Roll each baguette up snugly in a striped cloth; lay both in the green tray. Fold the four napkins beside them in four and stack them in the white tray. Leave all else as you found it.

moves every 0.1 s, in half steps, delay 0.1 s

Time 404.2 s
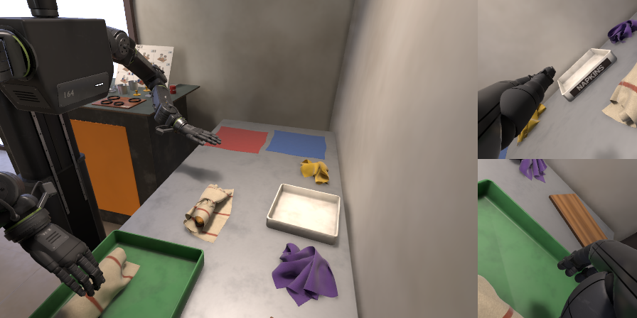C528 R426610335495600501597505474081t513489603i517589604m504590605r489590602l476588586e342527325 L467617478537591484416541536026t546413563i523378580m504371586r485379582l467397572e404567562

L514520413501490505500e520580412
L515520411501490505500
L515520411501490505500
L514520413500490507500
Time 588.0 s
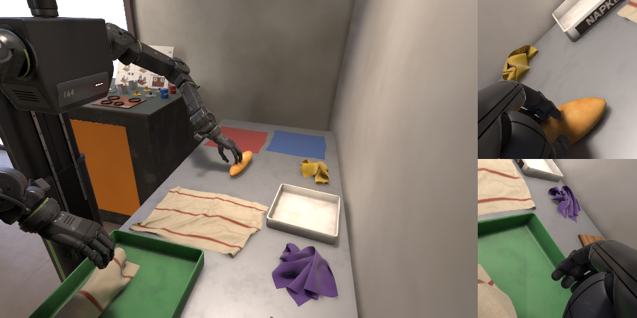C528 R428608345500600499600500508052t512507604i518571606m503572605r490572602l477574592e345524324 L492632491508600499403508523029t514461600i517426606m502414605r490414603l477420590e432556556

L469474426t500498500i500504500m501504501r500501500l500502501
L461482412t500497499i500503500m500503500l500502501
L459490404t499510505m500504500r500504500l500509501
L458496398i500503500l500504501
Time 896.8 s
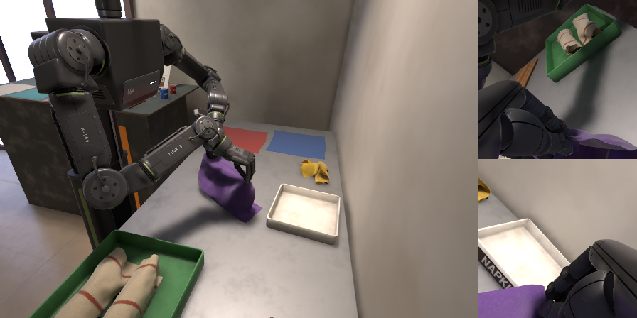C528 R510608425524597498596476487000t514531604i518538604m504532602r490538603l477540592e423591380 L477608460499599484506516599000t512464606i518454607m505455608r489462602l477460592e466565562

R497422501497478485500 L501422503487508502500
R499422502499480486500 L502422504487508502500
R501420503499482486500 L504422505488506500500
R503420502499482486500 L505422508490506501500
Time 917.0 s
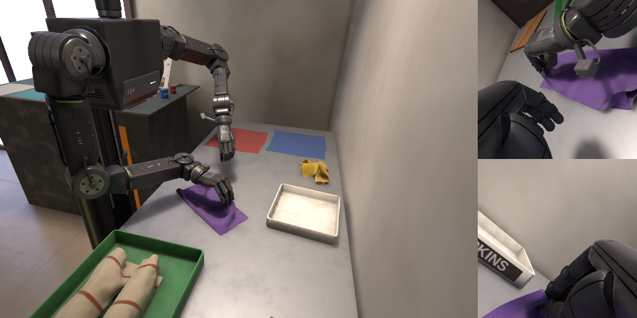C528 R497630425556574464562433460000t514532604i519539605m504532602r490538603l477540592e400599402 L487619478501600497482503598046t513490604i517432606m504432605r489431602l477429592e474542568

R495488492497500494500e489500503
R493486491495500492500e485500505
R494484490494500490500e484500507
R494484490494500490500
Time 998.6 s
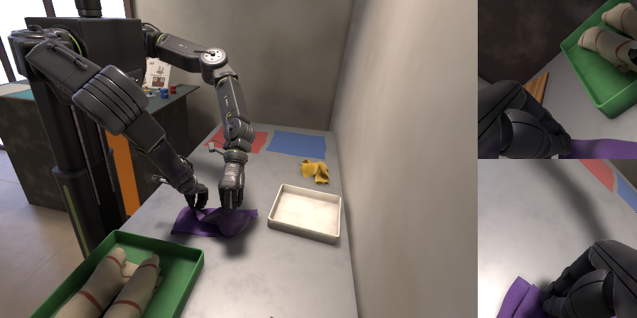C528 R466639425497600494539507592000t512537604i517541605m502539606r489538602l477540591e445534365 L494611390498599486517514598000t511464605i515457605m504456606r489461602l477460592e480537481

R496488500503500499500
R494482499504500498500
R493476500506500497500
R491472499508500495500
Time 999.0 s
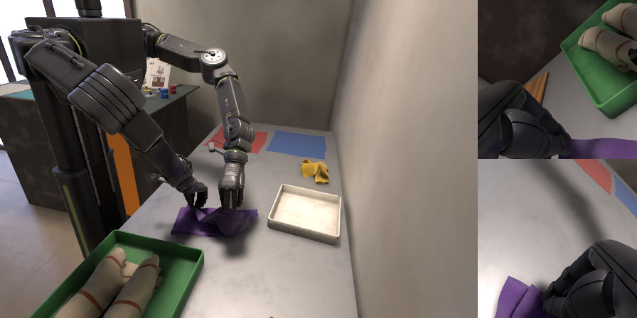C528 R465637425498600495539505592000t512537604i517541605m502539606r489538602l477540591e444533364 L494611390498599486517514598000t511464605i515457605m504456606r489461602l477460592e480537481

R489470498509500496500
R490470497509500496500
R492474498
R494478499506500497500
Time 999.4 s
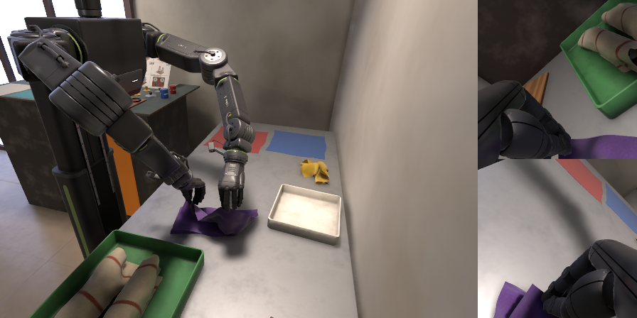C528 R464633424500600501539499592000t512537604i517541605m502539606r489538602l477540591e440531359 L494611390498599486517514598000t511464605i515457605m504456606r489461602l477460592e480537481

R495482501
R496488500
R497492501
hold
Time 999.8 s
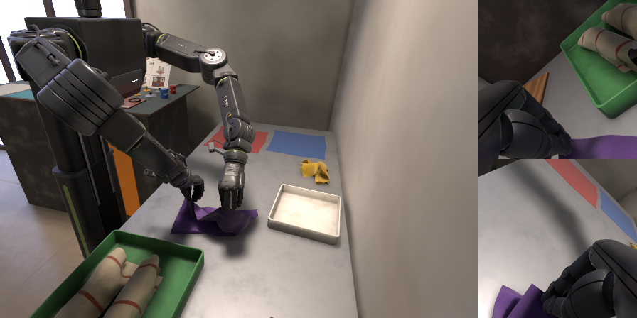C528 R464630424501600503539497592000t512537604i517541605m502539606r489538602l477540591e437530357 L494611390498599486517514598000t511464605i515457605m504456606r489461602l477460592e480537481

hold
hold
R496494502503500499500 L499494506
R495486504 L500492507
R492476505505500499500 L501486510497500501500e506504513
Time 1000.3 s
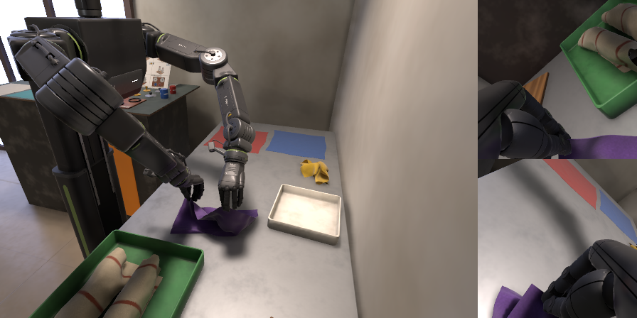C528 R463629424501600504539496592000t512537604i517541605m502539606r489538602l477540591e437530356 L494611390498599486517514598000t511464605i515457605m504456606r489461602l477460592e480537481

R491464507506502497500 L504478514e509504524
R489452507510502494500 L508472518496502502500e512504528
R486442508513502494500 L508466521495502501500e514502536
R483434509516500493500 L511462525495502501500
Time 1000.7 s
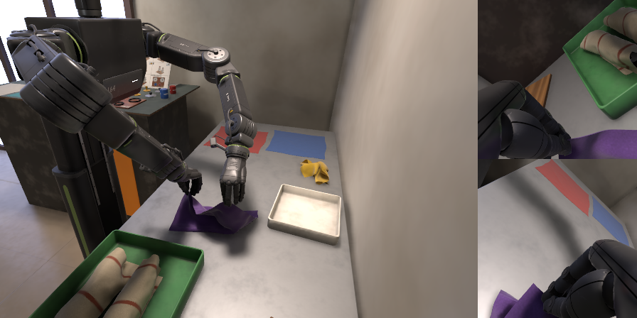C528 R462623425503600508539491592000t512537604i517541605m502539606r489538602l477540591e434528353 L495607392497599485517515597000t511464605i515457605m504456606r489461602l477460592e482537485

R483428509516500493500 L511458525495502501500
R483426509516500493500 L512456528495502501500
R485426510516502493500 L512454528493502500500
R487428511517502494500 L512452530492502502500
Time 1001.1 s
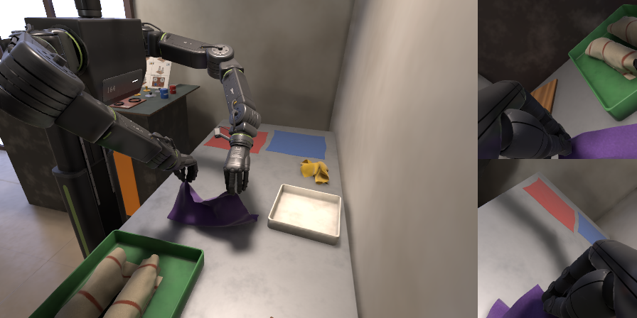C528 R460611426508598517539482590000t512537604i517541605m502539606r489538602l477540591e426524348 L497601396497598482518519597000t511464605i515457605m504456606r489461602l477460592e484535491

R488428512517502494500 L513450533492502502500
R490426513517500494500 L512446535491502504500
R492426514516500493500 L511446537489502503500
R492426514516500493500 L512444539489502503500
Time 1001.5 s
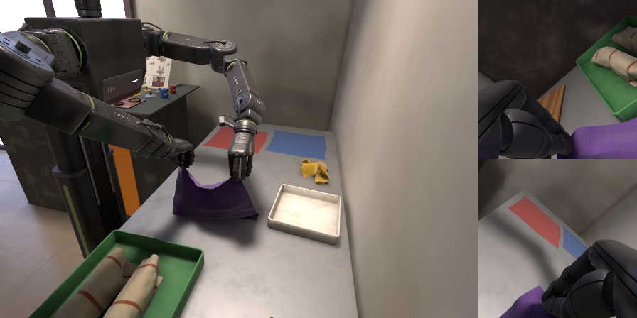C528 R458599428512596526539471587000t512537604i517541605m502539606r489538602l477540591e419519344 L500593401495597477519523595000t512464605i515457606m504456606r489461602l477460592e487531499

R495426513516502493500 L512442539489502503500
R495426513517502491500 L512440539489504503500
R495426513517502491500 L512442539489504503500
R493428512516500493500 L512442539489502503500
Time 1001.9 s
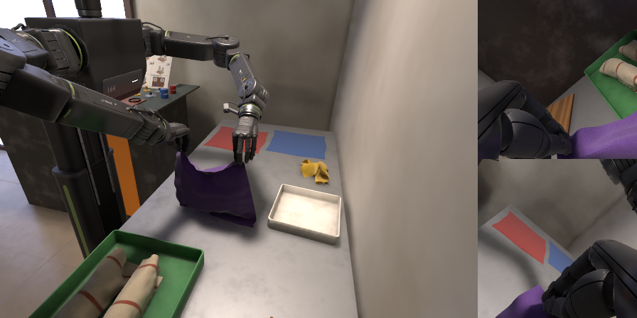C528 R458586430516592535538462584000t512537604i517541605m502539606r489538602l477540591e412516341 L502583407494595471520530593000t512463605i515457606m504457606r489461602l477460592e489528508

R493432512516500493500 L513446538490502501500
R496440511515500495500 L510452534492502502500
R496450511512500495500 L509460528492502502500
R498462508509500496500 L504470521
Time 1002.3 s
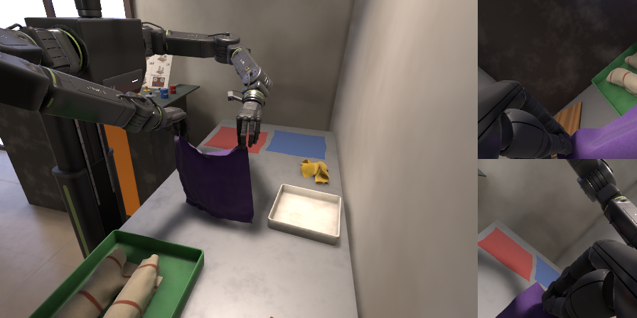C528 R457575432520588542537453580000t512537604i517541605m502539606r489538602l477540591e406513339 L504574412492594466521535591000t512463605i515457606m504457606r489461602l477460592e489526516

R497472505 L503478515
hold
hold
hold
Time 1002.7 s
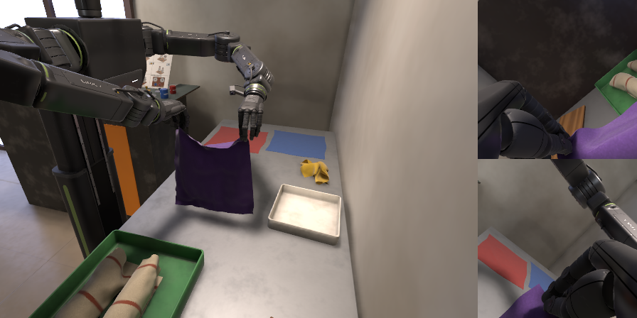C528 R457571432521587545536450579000t512537604i517541605m502539606r489538602l477540591e404512339 L505571415492593464521537591000t512463605i515457606m504457606r489461602l477460592e489526519

hold
hold
hold
hold
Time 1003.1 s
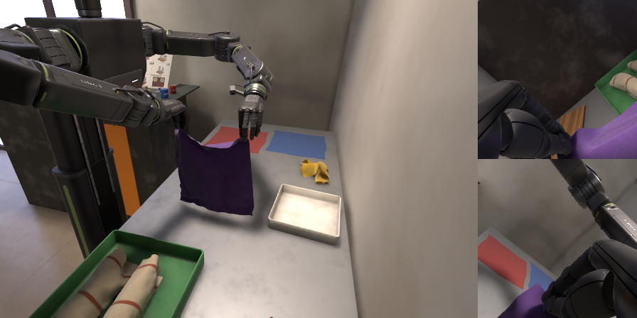C528 R457571432521587545536450579000t512537604i517541605m502539606r489538602l477540591e404512339 L505571415492593464521537591000t512463605i515457606m504457606r489461602l477460592e489525519

hold
hold
hold
hold
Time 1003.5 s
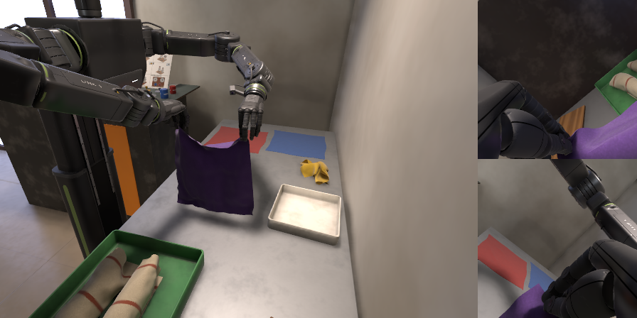C528 R457571432521587545536450579000t512537604i517541605m502539606r489538602l477540591e404512339 L505571415492593464521537591000t512463605i515457606m504457606r489461602l477460592e489525519

R499502506 L500502504
R500508512 L501508510
R500518519497500501500 L503518518
R503526527 L506526525503500499500
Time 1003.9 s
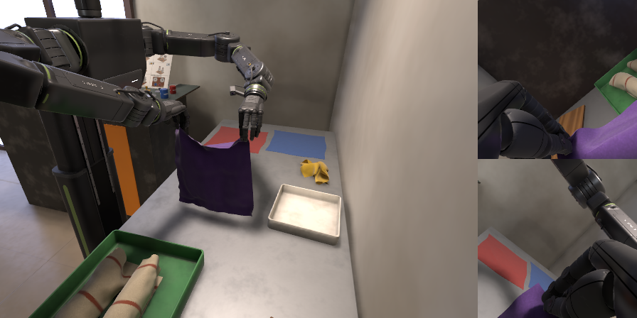C528 R457572433521587545536450579000t512537604i517541605m502539606r489538602l477540591e404513339 L505572415492593464521537591000t512463605i515457606m504457606r489461602l477460592e489526519

R505534538495500501500 L511534537505500499500
R507540548 L515540546505500499500
R509540559495500501500 L516542556505500499500
R513540565496502502500 L517540561505500499500
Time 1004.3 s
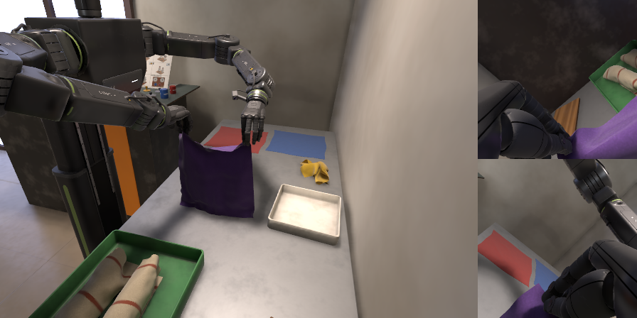C528 R458578439520588543537453580000t512537604i517541605m502539606r489538602l477540591e411518341 L507578421492594466521535592000t512463605i515457606m504457606r489461602l477460592e489528522

R514536571496502502500 L516536567505500499500
R513534573496500502500 L517536570505500499500
R515534574495500501500 L517536570505500499500
R516536572492500502500 L516536567508500498500
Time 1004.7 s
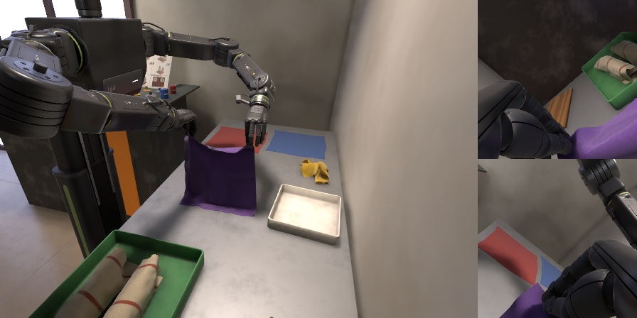C528 R461584450518590540538456581000t512537604i517541605m502539606r489538602l477540591e423528346 L510584432493595469521532593000t512463605i515457606m504457606r489461602l477460592e487531529

R515540569492500502500 L514538566508502498500
R516542567492500502500 L515542565508502498500
R514544566491502504500e565530566 L515544565508500498500
R514544566491502504500 L515544565510500499500
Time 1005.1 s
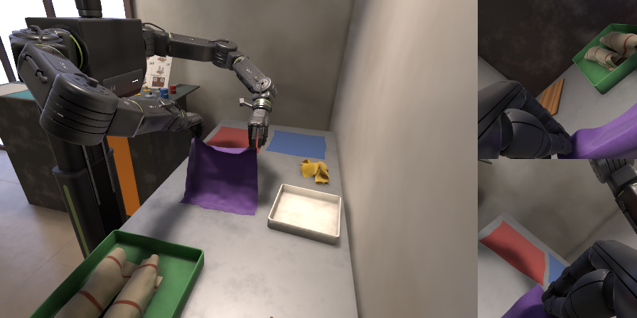C528 R464591462516592536538460583000t512537604i517541605m502539606r489538602l477540591e435535356 L513591443494596473522528594000t512463605i515457606m504457606r489461602l477460592e486534535

R514544566491500504500 L514544564510500499500
R515544565489500503500 L514544564511500497500
R515544565489500503500 L515546562511500497500
R515544565489500503500 L515546562511500497500
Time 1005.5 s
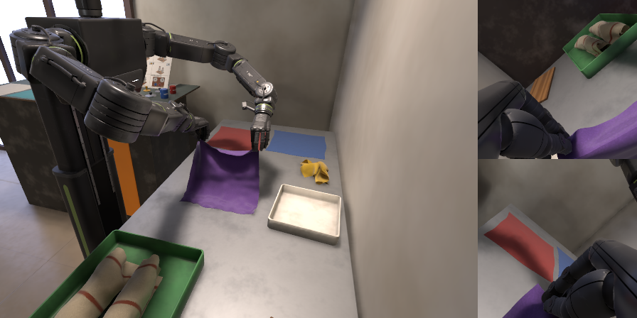C528 R467599473514594531540466585000t512537604i517541605m502539606r489538602l477540591e445539368 L516599454495597478522522595000t512463605i515457606m504457606r489461602l477460592e484536540

R514544564491500504500 L514544559508500498500
R514542559491500504500 L513540556508500498500
R512536551491500504500 L510536550508500498500
R510528543 L510530543508500498500
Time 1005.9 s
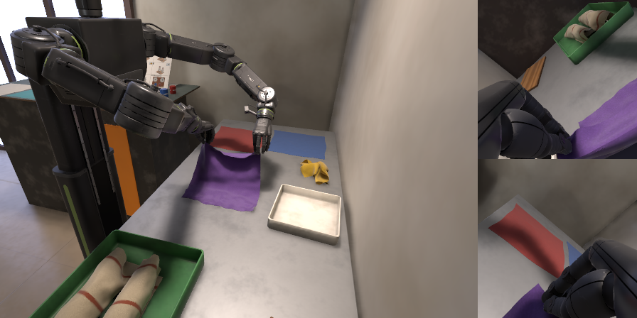C528 R469607483511596525540473587000t512537604i517541605m502539606r489538602l477540591e452543381 L519607464496598483522517596000t512463605i515457606m504457606r489461602l477460592e482538543

R505520531495500501500e517502542 L505522531
R502514520e512498530 L502514520
R500508512 L501506510503500499500
R500502504
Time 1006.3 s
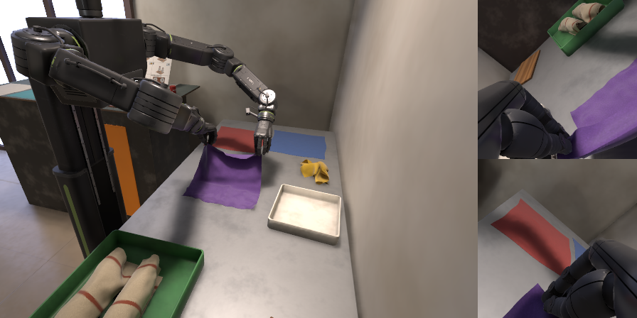C528 R471611488510597522541476588000t512537604i517541605m502539606r489538602l477540591e455544389 L520611470496599486522515596000t512463605i515457606m504457606r489461602l477460592e481540544

hold
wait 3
R498500496 L495498497
R496500495 L496498495
L496498495
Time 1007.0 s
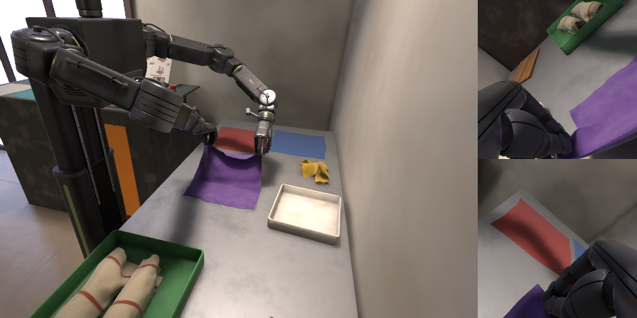C528 R471611489510597522541476588000t512537604i517541605m502539606r489538602l477540591e456544390 L521611470496599487522514596000t512463605i515456606m504457606r489461602l477460592e481540544

hold
R497498498
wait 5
R498498496 L498498496
R497498494 L499498495501500498500
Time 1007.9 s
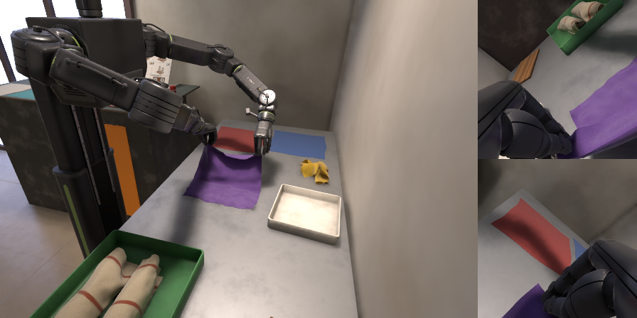C528 R471611488510597522541476588000t512537604i517541605m502539606r489538602l477540591e456544389 L520611470496599487522514596000t512463605i515456606m504457606r489461602l477460592e481540544

R495498488503500499500 L500498488
R494498483 L500496484504500498500
R495498476504498498500 L503496479505500499500
R494498471506496497500 L503496476505500499500
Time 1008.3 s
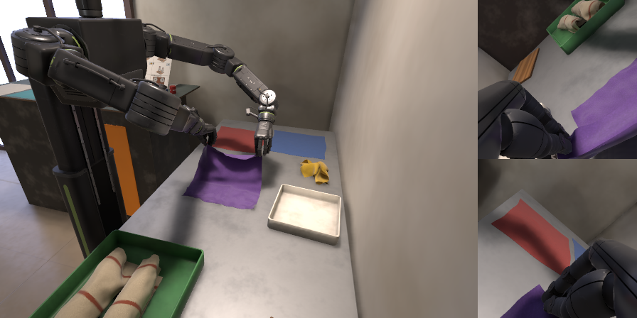C528 R470611487510597523540475588000t512537604i517541605m502539606r489538602l477540591e455544388 L521611468497599487522513597000t512463605i515456606m504457606r489461602l477460592e482540543

R492496470 L504496474505500499500
R492496470506496497500 L505496473506500497500
R495496474 L504496477506500497500
R495498476504498498500 L503496479505500499500
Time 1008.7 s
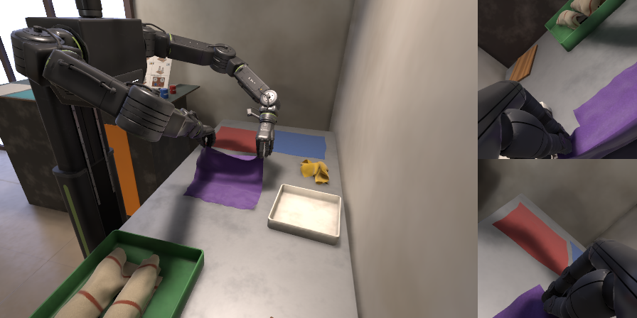C528 R470610482511596526538471588000t512537604i517541605m502539606r489538602l477540591e452545382 L522610464498600491522509597000t512463605i515456606m504457606r489461602l477460592e483539539

R497498482503498499500 L502496485
R495498488 L500496488503500499500
R497500494
hold
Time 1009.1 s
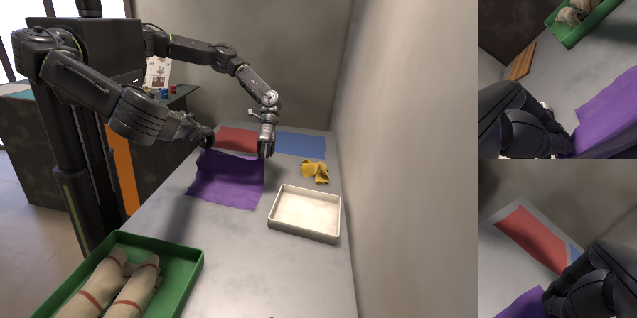C528 R469610479512595528537470588000t512537604i517541605m502539606r489538602l477540591e450546378 L523610461498600493522507597000t512463605i515456606m504457606r489461602l477460592e485538536

hold
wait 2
R497498498501500498500 L497500498
R496498495 L498500496
R493500491503500499500 L496500491
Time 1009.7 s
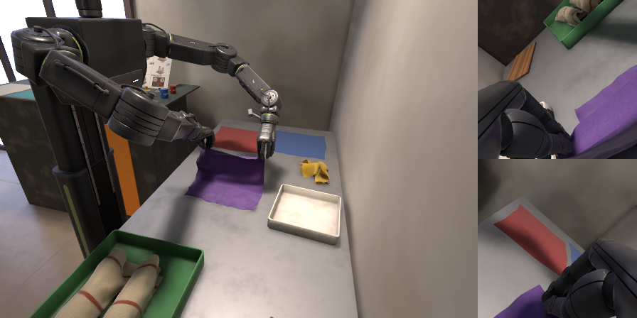C528 R469610479512595528537469588000t512537604i517541605m502539606r489538602l477540591e450546378 L523610461498600493523507597000t512463605i515456606m504457606r489461602l477460592e485538535

R492502486503498499500 L496500486503500499500
R490502482 L497500482
R487502478503496499500 L497502477503500499500
R486502476 L496502475503500499500
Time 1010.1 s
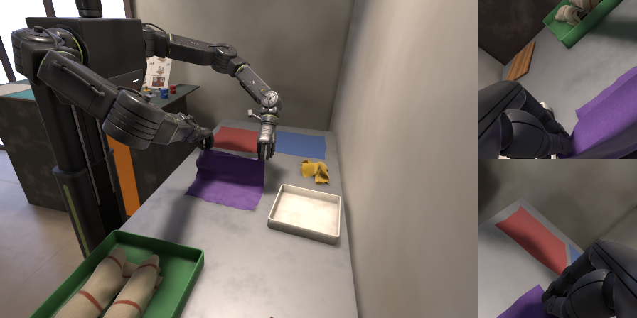C528 R468611477512595529536468588000t512537604i517541605m502539606r489538602l477540591e448547376 L523610459498600494523506597000t512463605i515456606m504457606r489461602l477460592e485538534

R486504476503496499500 L496502475504500498500
R487504478 L497502477
R488502481503498499500 L497500482
R489500487 L497500485503500499500
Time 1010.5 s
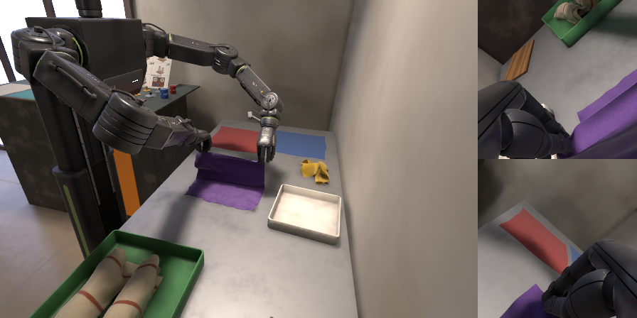C528 R467611473512594531534467588000t512537604i517541605m502539606r489538603l477540591e446547372 L523611455499600496523504597000t512463605i515456606m504457606r489461602l477460592e486538530

R493500491
hold
hold
R496500500
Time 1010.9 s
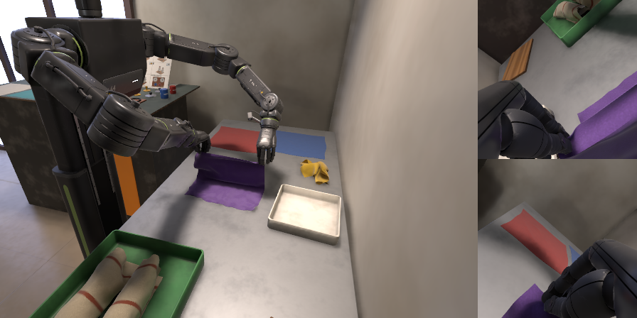C528 R466611472512594532534466588000t512537604i517541605m502539606r489539603l477540591e444547370 L522611454499600497523503597000t512463605i515456606m504457606r489461602l477460592e486538528

hold
hold
hold
hold
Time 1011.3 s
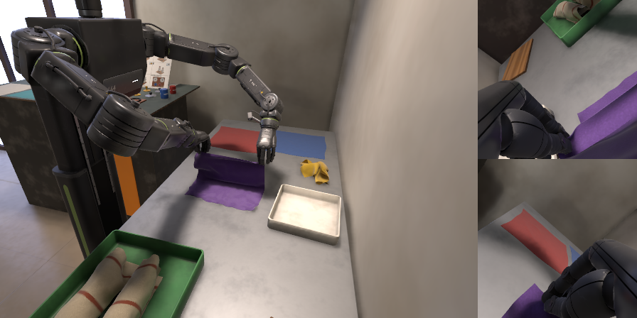C528 R466611471512594532534466588000t511537604i517541605m502539606r489539603l477540591e444547370 L522611454499600497523503597000t512463605i515456606m504457606r489461602l477460592e486538528

hold
R497502498501500498500 L498500496
R494504494 L498502492
R492508486 L495506485
R492510479503498499500 L494510478501500498500
R489514471505498499500 L491514472
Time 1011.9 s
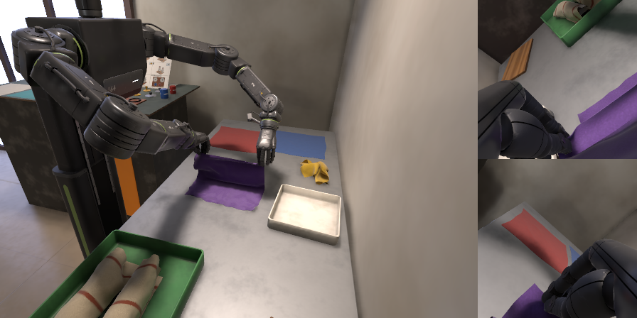C528 R466612470512594532534465588000t511537604i517541605m502539606r489539603l477540591e443548369 L522612452499600497523503597000t512463605i515456606m504457606r489461602l477460592e486538527

R489518463 L489518463503500499500
R487522460505498499500 L487520460503500499500
R488526458505498499500 L486522457504500498500
R488528458506498497500 L486526457504500498500
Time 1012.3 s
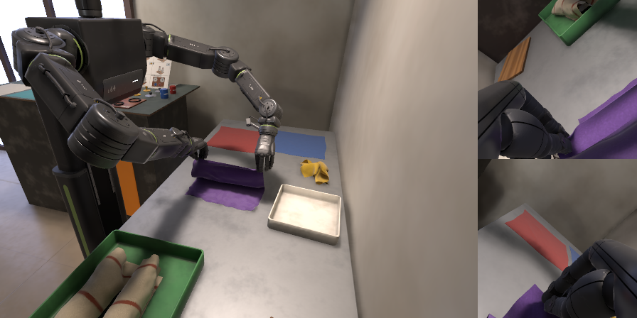C528 R464615464513593535532463587000t511537604i517541605m502539606r489539603l477540591e438550364 L520615446499600498523502597000t512463605i515456606m504457606r489461602l477460592e487540522

R488530458506500497500 L488528458504500498500
R488532461506500497500 L488530461504500498500
R487534462505500499500 L489532463504500498500
R488536465505498499500 L487534467505500499500
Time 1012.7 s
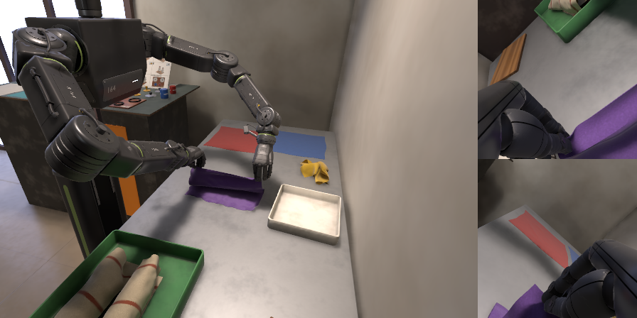C528 R463620458514591539531459586000t511537604i517541605m502539606r489539603l477540591e430555359 L519620439500600501523499597000t512463605i515456606m504457606r489461602l477460592e486543515

R489540468505498499500 L487538467506500497500
R490540469505498499500 L488538470506500497500
R489538471504498498500 L488536472
R492534474504500498500 L491532476505498499500
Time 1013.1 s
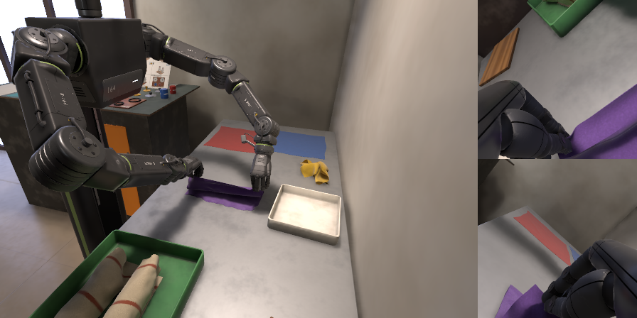C528 R461627452514590542530455585000t511537604i517541605m502539606r489539603l477540591e423559357 L517627434501600504523496597000t512463605i515456606m504457606r489461602l477460592e485546507

R492528479504500498500 L492526479
R494520487 L492520486504500498500
R494514490 L494512490
hold
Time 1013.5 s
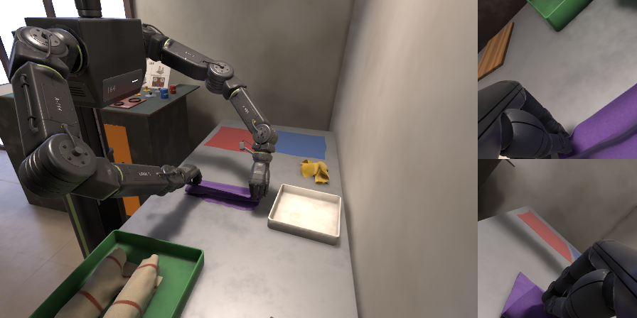C528 R460632448515588544529453584000t511537604i517541605m502539606r489539603l477540591e419562356 L516632430501600507522493597000t512463605i515456606m504457606r489461602l477460592e483550500

R498502499500500500500
hold
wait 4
R498500503 L499498506
R500500504
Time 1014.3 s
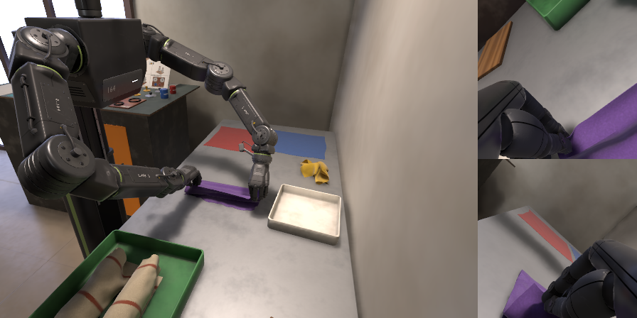C528 R460632448515588544529453584000t511537604i517541605m502539606r489539603l477540591e418563356 L516632430502600507523493597000t512463605i515456606m504457606r489461602l477460592e482550499

hold
hold
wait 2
R498494503 L498494503
R499488506 L499488506
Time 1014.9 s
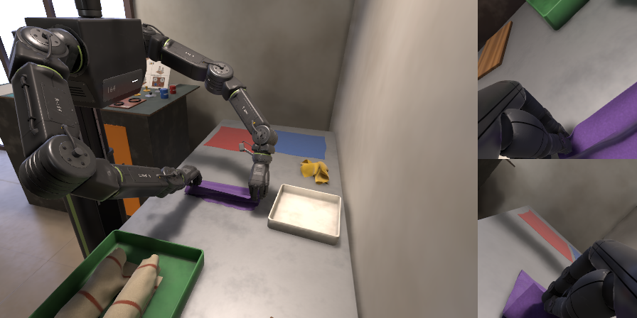C528 R460632448515588544529453584000t511537604i517541605m502539606r489539603l477540591e418563356 L516632430502600507523493597000t512463605i515456606m504457606r489461602l477460592e482550500

R500480512497500501500 L500480512497500501500
R503472515495502501500 L503470515
R503460523492502502500 L506460522495500501500
R504454525491502504500 L505452526495500501500
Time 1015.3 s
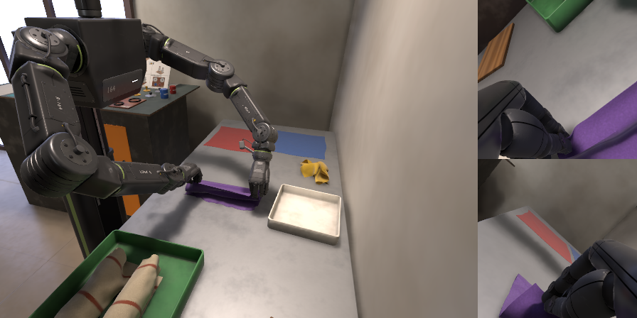C528 R461630450515589543529454584000t511537604i517541605m502539606r489538603l477540591e420561356 L516630432501600506523494597000t512463605i515456606m504457606r489461602l477460592e484548502

R505448531491500504500 L505448531493500500500
R506448534491500504500 L506448536493500500500
R507452539488500505500 L509452540492500502500
R510456543488502505500 L509456545
